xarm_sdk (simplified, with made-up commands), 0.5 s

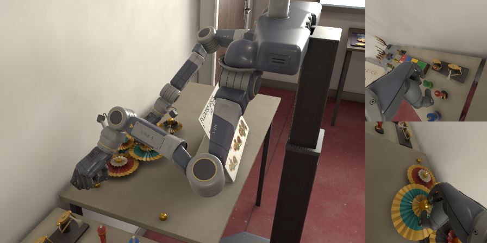R 502 27 865, 0 0 -100, 68 73 -1, 19, tips 17 23 107, 17 71 107, 7 43 74, -10 40 65, -22 40 59. L 444 481 1003, -1 0 -100, -54 -84 1, 19, tips 16 -23 107, 17 -71 108, 6 -43 74, -10 -40 66, -21 -39 59. Base. Camera -148 1166 1735, 34 -79 -50, -92 -40 0
right.set_servo_cartesian([502.3, 26.7, 865.1, -179.7, 0.0, 137.1])
right.set_gripper_position(170)
right.move_thumb(17.0, 22.7, 106.6)
right.move_index(16.9, 70.5, 107.4)
right.move_middle(6.6, 43.3, 73.9)
right.move_ring(-10.0, 40.0, 65.5)
right.move_little(-21.7, 39.9, 59.1)
left.set_servo_cartesian([443.6, 481.4, 1002.8, 179.7, 0.3, -32.8])
left.set_gripper_position(170)
left.move_thumb(16.3, -22.8, 106.6)
left.move_index(16.7, -70.8, 108.2)
left.move_middle(6.3, -43.1, 74.0)
left.move_ring(-9.9, -40.3, 65.9)
left.move_little(-21.5, -38.7, 59.5)
base.move(0.0, 0.0, 0.0)

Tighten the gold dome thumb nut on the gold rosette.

right.set_servo_cartesian([504.3, 27.4, 864.9, -179.6, -0.2, 136.7])
right.move_thumb(17.1, 22.7, 106.6)
right.move_index(16.7, 70.2, 107.3)
right.move_middle(6.6, 43.3, 74.1)
right.move_ring(-10.0, 40.1, 65.7)
right.move_little(-21.5, 39.4, 59.5)
left.set_servo_cartesian([443.2, 481.1, 1003.1, 179.7, 0.3, -32.8])
left.move_index(16.6, -71.5, 108.1)
left.move_middle(6.3, -43.6, 73.4)
left.move_ring(-9.9, -40.4, 65.8)
left.move_little(-20.8, -38.9, 58.6)
base.move(0.0, -0.1, 0.0)
